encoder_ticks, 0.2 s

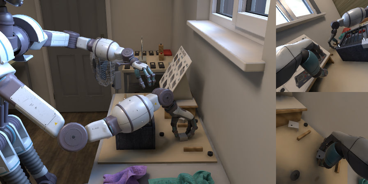R joints 54 10 -37 73 18 -70 22, 853 -13 896, 0 -1 -100, 98 20 0, 39, tips 21 27 153, 34 86 155, 9 87 154. L joints 59 74 -62 99 134 -27 -65, 680 356 1033, 32 -35 -88, -58 67 -47, 58, tips 22 -18 153, 34 -97 155, 9 -97 155. Torso joints 551. Base. Camera 657 -1186 1588, -2 93 -37, 100 1 -3
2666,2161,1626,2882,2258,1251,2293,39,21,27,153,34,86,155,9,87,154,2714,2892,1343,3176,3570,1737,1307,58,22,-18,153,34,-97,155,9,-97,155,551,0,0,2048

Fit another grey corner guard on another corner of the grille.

2669,2162,1628,2891,2260,1240,2293,18,23,48,149,33,77,152,9,80,152,2714,2893,1343,3176,3570,1737,1307,58,21,-18,153,34,-97,155,9,-97,155,551,0,0,2048
